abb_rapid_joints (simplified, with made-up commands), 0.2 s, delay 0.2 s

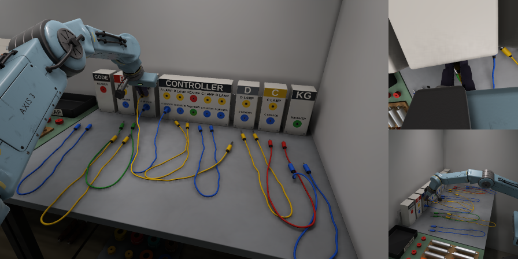R joints -21 65 -26 43 8 54 -10, 836 151 930, 48 -1 -87, -1 -100 0, 11. Torso joints 493. Base. Camera 38 -249 1238, 86 21 -47, 24 -97 1
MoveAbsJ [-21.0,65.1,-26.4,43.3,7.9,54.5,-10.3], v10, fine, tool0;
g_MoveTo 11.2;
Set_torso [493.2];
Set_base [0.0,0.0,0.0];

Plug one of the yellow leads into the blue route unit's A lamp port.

MoveAbsJ [-21.1,65.1,-26.5,43.4,7.7,54.0,-10.0], v10, fine, tool0;
g_MoveTo 0.4;
Set_base [0.0,0.1,0.0];
